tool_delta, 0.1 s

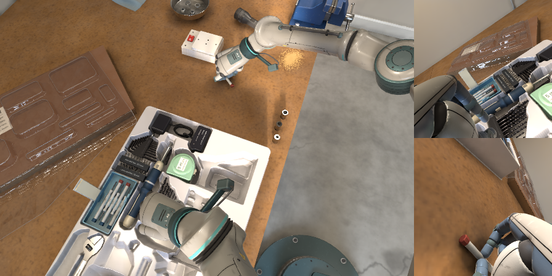R 49 740 595, -13 95 28, -91 0 -42, 0, tips 18 38 104, 20 55 103, 7 31 72, -8 28 65, -17 31 57. L -95 585 120, -3 99 15, 93 8 -36, 0, tips 15 -35 122, 16 -60 122, 6 -36 87, -9 -32 78, -18 -32 70. Camera 738, -2 90 44, 100 2 0

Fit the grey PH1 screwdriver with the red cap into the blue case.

R498500493500500500501t500504498i501495498m500501498r500500498l500500500 L500500500t500500500i500500500m500500500r500500499l500500501
